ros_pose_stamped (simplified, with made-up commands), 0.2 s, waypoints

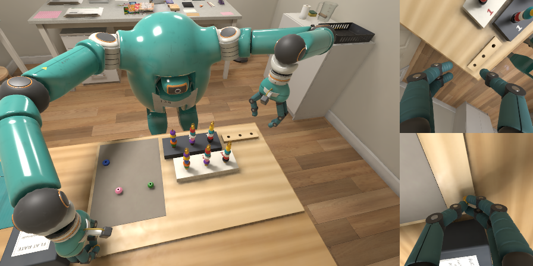R 654 -304 42, 0 0 -100, 98 -21 0, 0, tips 0 -6 145, 12 8 147, -12 3 146. L 419 260 172, 0 1 -100, -82 -58 -1, 50, tips 0 34 145, 12 -33 147, -12 -33 147. Base. Camera 840 -95 622, -65 20 -74, 24 97 5
right_pose: {position: {x: 0.6542, y: -0.3036, z: 0.0424}, orientation: {x: -0.778, y: -0.628, z: -0.001, w: 0.001}}
right_gripper: {position: 0.0000}
right_thumb: {thumb_x: 0.0000, thumb_y: -0.0059, thumb_z: 0.1454}
right_index: {index_x: 0.0115, index_y: 0.0078, index_z: 0.1473}
right_middle: {middle_x: -0.0115, middle_y: 0.0033, middle_z: 0.1461}
left_pose: {position: {x: 0.4193, y: 0.2596, z: 0.1717}, orientation: {x: -0.888, y: 0.461, z: 0.003, w: 0.005}}
left_gripper: {position: 0.0496}
left_thumb: {thumb_x: 0.0000, thumb_y: 0.0338, thumb_z: 0.1454}
left_index: {index_x: 0.0115, index_y: -0.0328, index_z: 0.1466}
left_middle: {middle_x: -0.0115, middle_y: -0.0330, middle_z: 0.1467}
base: {forward: 0.0000, left: 0.0000, turn_left: 0.000}

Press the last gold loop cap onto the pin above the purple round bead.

right_pose: {position: {x: 0.6501, y: -0.3007, z: 0.0654}, orientation: {x: -0.781, y: -0.625, z: -0.001, w: 0.001}}
right_thumb: {thumb_x: 0.0000, thumb_y: -0.0016, thumb_z: 0.1436}
right_index: {index_x: 0.0115, index_y: 0.0021, index_z: 0.1445}
right_middle: {middle_x: -0.0115, middle_y: 0.0004, middle_z: 0.1455}
left_pose: {position: {x: 0.4193, y: 0.2597, z: 0.1717}, orientation: {x: -0.888, y: 0.461, z: 0.002, w: 0.005}}
left_gripper: {position: 0.0495}
left_thumb: {thumb_x: 0.0000, thumb_y: 0.0334, thumb_z: 0.1452}
left_index: {index_x: 0.0115, index_y: -0.0326, index_z: 0.1463}
left_middle: {middle_x: -0.0115, middle_y: -0.0324, middle_z: 0.1469}
base: {forward: 0.0000, left: 0.0001, turn_left: 0.000}
